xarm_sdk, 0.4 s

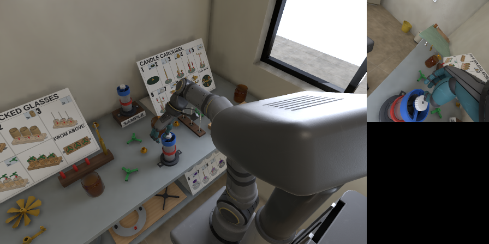R 415 21 160, 0 -1 -100, 21 98 0, 16, tips 6 35 99, 18 64 105, 3 63 105. Base. Camera -68 330 816, 54 -46 -71, -64 -77 0
arm.set_servo_cartesian([415.3, 21.2, 159.5, -179.7, 0.1, 168.1])
arm.set_gripper_position(165)
arm.move_thumb(6.3, 35.1, 99.2)
arm.move_index(17.8, 63.5, 105.5)
arm.move_middle(3.3, 63.1, 105.2)
base.move(0.0, 0.0, 0.0)

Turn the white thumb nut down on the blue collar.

arm.set_servo_cartesian([433.4, 37.3, 159.4, -179.6, -0.1, 167.9])
arm.set_gripper_position(562)
arm.move_thumb(14.2, -3.4, 103.3)
arm.move_index(17.8, 63.4, 105.4)
arm.move_middle(3.4, 62.8, 105.1)
base.move(-0.3, 0.0, 0.0)
